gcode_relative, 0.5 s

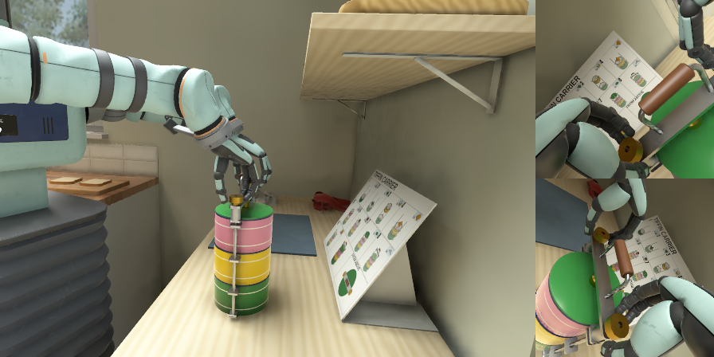R 496 124 1119, 0 -1 -100, 48 88 -1, 30, tips 12 18 104, 20 62 105, 5 61 105. L 456 264 1119, -1 -1 -100, -94 -35 1, 31, tips 13 -18 104, 20 -61 105, 5 -61 105. Base. Camera 768 -348 1259, -39 90 -19, 91 41 4

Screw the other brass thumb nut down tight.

T1 G91 G1 X0.3 Y1.6 Z-0.5 A0.3 B0.0 C0.6 S5.1
T1 M100 (thumb) 1.3 18.1 -5.3
T1 M100 (index) -0.7 -9.5 -2.4
T1 M100 (middle) 0.0 -8.7 -2.7
T2 G91 G1 X0.1 Y1.4 Z-0.5 A0.4 B-0.3 C0.2 S18.6
T2 M100 (thumb) 0.6 -10.2 -2.0
T2 M100 (index) -0.5 6.5 -1.0
T2 M100 (middle) 0.0 6.6 -1.4
